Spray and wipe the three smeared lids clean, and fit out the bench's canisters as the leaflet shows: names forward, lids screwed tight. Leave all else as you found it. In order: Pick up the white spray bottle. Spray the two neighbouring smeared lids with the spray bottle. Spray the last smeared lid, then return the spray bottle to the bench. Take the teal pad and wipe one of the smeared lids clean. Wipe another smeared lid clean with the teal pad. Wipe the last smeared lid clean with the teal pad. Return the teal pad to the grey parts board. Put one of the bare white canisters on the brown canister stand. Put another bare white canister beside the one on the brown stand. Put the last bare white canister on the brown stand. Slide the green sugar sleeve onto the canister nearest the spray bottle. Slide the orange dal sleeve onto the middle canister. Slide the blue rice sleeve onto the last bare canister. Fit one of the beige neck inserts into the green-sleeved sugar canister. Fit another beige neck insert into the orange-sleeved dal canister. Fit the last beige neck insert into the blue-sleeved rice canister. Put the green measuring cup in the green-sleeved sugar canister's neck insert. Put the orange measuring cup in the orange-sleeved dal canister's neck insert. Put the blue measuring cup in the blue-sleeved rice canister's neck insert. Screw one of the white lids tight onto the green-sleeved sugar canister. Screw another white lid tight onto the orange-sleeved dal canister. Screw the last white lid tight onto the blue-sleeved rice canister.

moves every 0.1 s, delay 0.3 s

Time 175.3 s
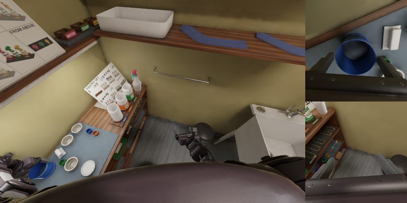C552 R551667318491562578599500512104e622588243 L317697264500600500570500571107e394605237 E493553

hold
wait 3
L502483500500499500497
L504468502501498501500
L514463509501493502500
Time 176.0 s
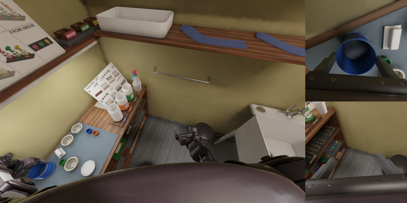C552 R551667318491562578599500512104e622588243 L317697263500600500570500571096e394605237 E493553

L526464517501488503500
L533467524502485504500
L536472528503484504500
L538476531503484503500
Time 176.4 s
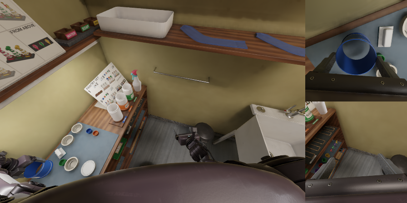C552 R551667318491562578599500511104e622588243 L319687266499600501566501575096e402612236 E493553

L538478532504484502500
L537479532504484502500
L537480533504485501500
L537482534505485500500
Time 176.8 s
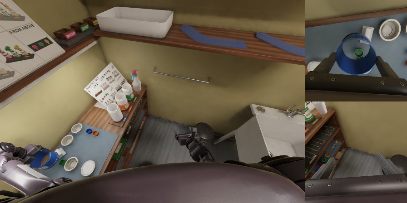C552 R551667318491562578599500511104e621588243 L334674277492600503547501588095e420621238 E493553

L536482535505485499500
L536483535504485499500
L536484535504485498500
L536484536504485497500
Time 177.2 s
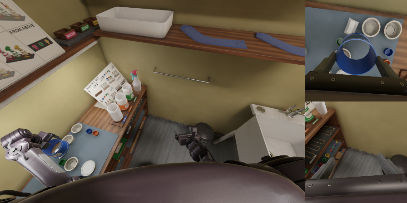C552 R551667318491562578599500511104e621588243 L350666292489599507525496597095e431624239 E493553

L535484537503485497500
L535485536502485496500
L535486536502485496500
L535486538502485496500e497496519
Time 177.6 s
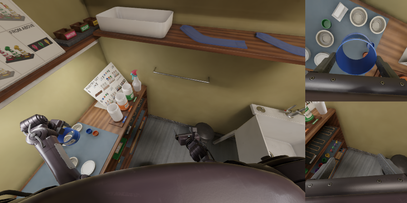C552 R551667318491562578599500512104e621588243 L366658308489599510501490599095e434624240 E493553

L534487538501485495500e497494523
L534487538500484495500e496492527
L533488537499484496500
L533488538498485496500
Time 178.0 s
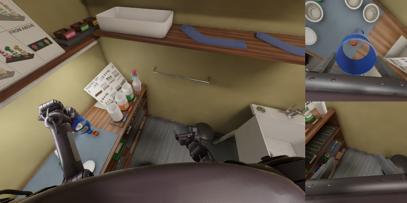C552 R551667317491562578599500512104e621588243 L382652325492599511478488597095e433623245 E493553

L532488539497485496500
L532489539497484497500
L531491538497485498500
L527493533497487498500
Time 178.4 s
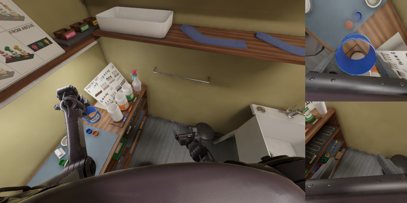C552 R551667317491562578599500512104e621588243 L395648339496600508457491590095e430619257 E493553

L520495526498490498500
L511497513499495499500
L503498503
L499499498501500500500
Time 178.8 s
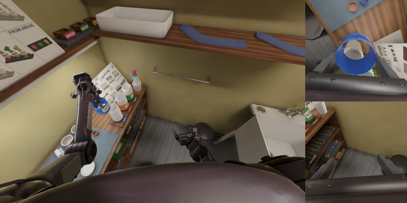C552 R551667317491562578599500511104e621588242 L410644358499600501435499576095e430610272 E493553

hold
hold
hold
hold
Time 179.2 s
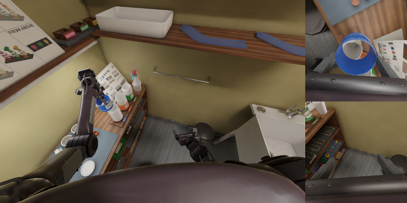C552 R551667317491562578599500512104e621588242 L413643362500600500432500573095e431608276 E493553

L499500499
L499500499
hold
hold
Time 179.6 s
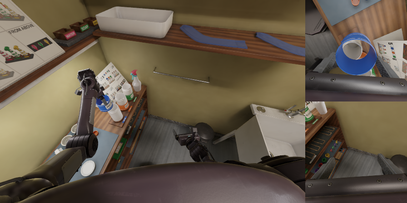C552 R551667317491562578599500512104e621588243 L413643362500600500432500573095e431608276 E493553

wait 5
L499499498
hold
hold
hold
L512502502
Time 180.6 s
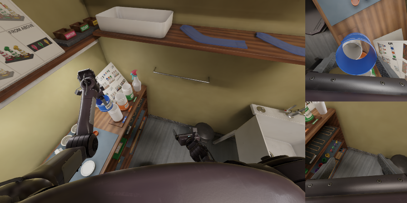C552 R551667317491562578599500512104e621588243 L412643362500600500432500573095e431608276 E493553

L523505506
L522510505
L513513502
L505513500
L500510499
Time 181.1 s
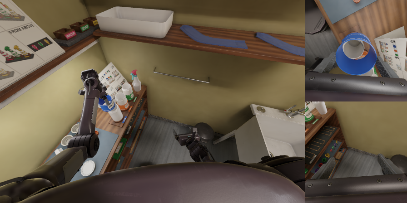C552 R551667317491562578599500512104e621588243 L418645364500600500432500573095e433608276 E493553

L498509498
L499510498
L500512499
L500517499
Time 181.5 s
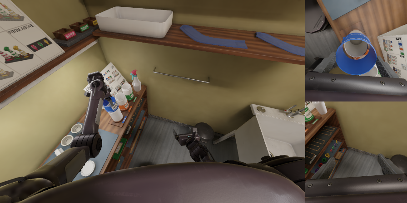C552 R551667317491562578599500512104e621588242 L421650364500600500432500573095e435608276 E493553

L500525499
L500531499
L499533498
L499534498
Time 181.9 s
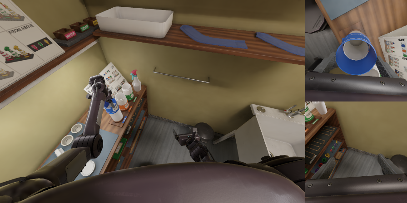C552 R551667317491562578599500512104e621588243 L421656364500600500432500573095e436609276 E493553

L500534499
L500534499
L500532499
L499529498
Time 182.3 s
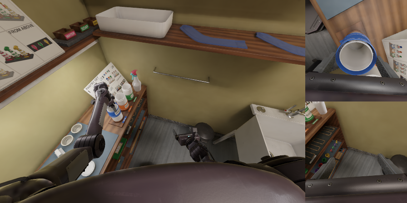C552 R551667317491562578599500512104e621588243 L421671364500600500432500573095e438609276 E493553

L499521499
L499513499
L499505499
L499501498
